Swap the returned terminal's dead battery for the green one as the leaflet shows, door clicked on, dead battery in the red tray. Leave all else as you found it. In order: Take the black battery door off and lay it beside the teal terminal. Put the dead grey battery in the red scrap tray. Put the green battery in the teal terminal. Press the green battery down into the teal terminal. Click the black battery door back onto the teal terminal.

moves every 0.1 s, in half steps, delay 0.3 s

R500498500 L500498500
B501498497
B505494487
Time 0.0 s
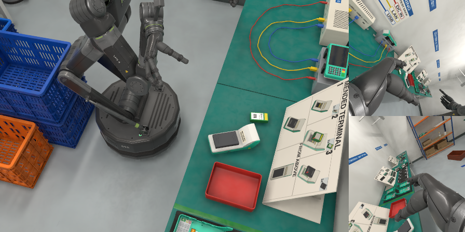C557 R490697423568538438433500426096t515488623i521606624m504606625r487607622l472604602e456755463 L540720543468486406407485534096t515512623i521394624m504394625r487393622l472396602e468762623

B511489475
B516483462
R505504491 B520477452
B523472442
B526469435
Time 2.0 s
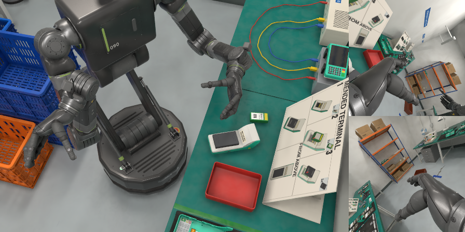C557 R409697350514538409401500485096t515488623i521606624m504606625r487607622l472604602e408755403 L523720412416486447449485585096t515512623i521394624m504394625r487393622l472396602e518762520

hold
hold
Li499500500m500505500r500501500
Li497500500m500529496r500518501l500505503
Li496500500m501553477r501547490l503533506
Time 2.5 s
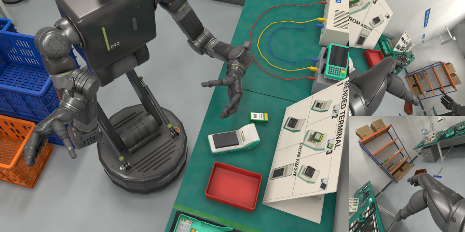C557 R409697351514538409401500485096t515488623i521606624m504606625r487607622l472604602e408755403 L523720413416486447449485585096t515512623i521394624m504394625r487393622l472396602e518761520

Li495500500m502551460r502562461l507560489
Lm502529457r502542450l507555459
Lm501509473r501515459l502527455
Lm500501490l501504474
Lm500500497l500499491
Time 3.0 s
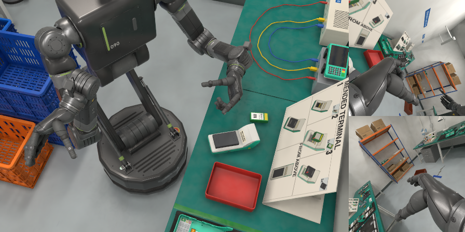C557 R409697351514538409401500485096t515488623i521606624m504606625r487607622l472604602e408755403 L523720413416486447449485585074t515512623i516395624m505452593r489454596l477448600e518761520

Ll501500496
Ll500499497
hold
hold
Ll501500500
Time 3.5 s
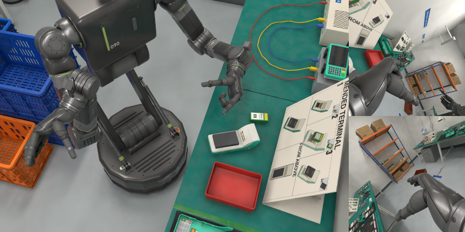C557 R409697351514538409401500485096t515488623i521606624m504606625r487607622l472604602e408755403 L523720413416486447449485585072t515512623i515395624m506456575r490460567l479461561e518761520

Ri501500500r500494501l500499500
Ri502500500m501500500r500467498l502482507
Rm502500500r502439474l505451500
Ri502500500r502447453l507439474
Rr504472453l505458452
Rr501494474l503486463
Rr500499492l500500482
Rr500500498l500501496
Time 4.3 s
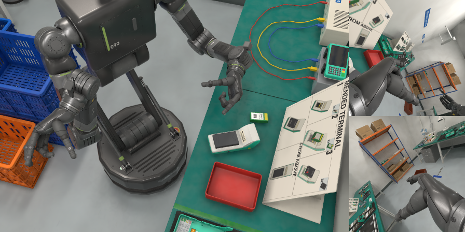C557 R409697351514538409401500485096t515488623i523605624m506606625r489545595l476552600e408755403 L523720413416486447449485585072t515512623i515395624m506456575r490460567l479461560e518761520

Rr500500498l500501497
hold
Rr500500498
Rr500500498l501500500
hold
Rr500501499
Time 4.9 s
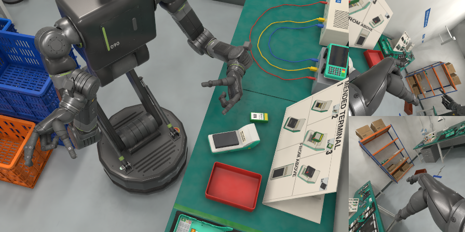C557 R409697351514538409401500485096t515488623i524605624m506606625r490540567l479539560e408755403 L523720413416486447449485585072t515512623i515395624m506456575r490460567l479461560e518761520

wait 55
R507492504490500506500
R514486508479502513500e489520528
R526476515462502522500e472534546
R535470520448502531500e442534543
R542466523440502537500e412524526
R545464523437502538500e404508508
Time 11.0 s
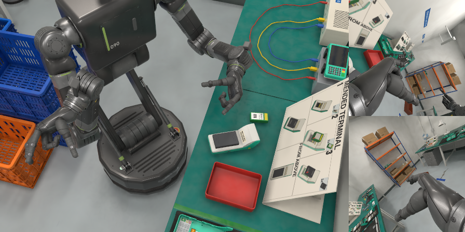C557 R411695351511530405401492486096t515488623i524605624m506606625r490540566l479539560e407756405 L523720413416486447449485585072t515512623i515395624m506456575r490460567l479461560e518761520

R546464524439502539500e411494491
R549464523439502544500
R556466527443502548500
R562468528448504551500
R569472532452508553500
